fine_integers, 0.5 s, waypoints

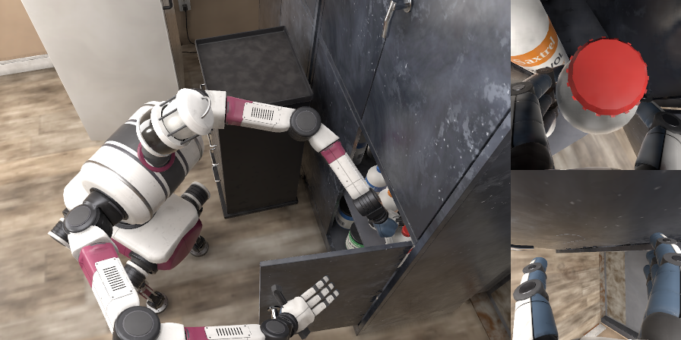R 784 -40 799, 10 79 -61, 45 51 73, 126, tips 0 -75 145, 23 74 147, 0 74 147, -23 74 147. L 942 355 635, 64 14 -75, 21 -98 0, 77, tips 0 49 145, 23 -40 147, 0 -45 147, -23 -43 147. Camera 866 -467 2081, -29 47 -84, 85 53 0
78445,-3964,79901,-6938,-26254,-13272,12610,0,-7534,14507,2303,7367,14673,0,7366,14673,-2303,7365,14673,94198,35451,63505,-28563,-3088,-10687,7678,0,4947,14487,2303,-4045,14666,0,-4501,14671,-2303,-4310,14666

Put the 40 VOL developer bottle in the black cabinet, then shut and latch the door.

78359,-3982,79954,-6930,-26251,-13286,12610,0,-7528,14510,2303,7360,14675,0,7360,14675,-2303,7360,14675,94167,35396,63590,-28534,-3102,-10739,6185,0,1576,13906,2303,-2124,14367,0,-2366,14457,-2303,-2268,14373
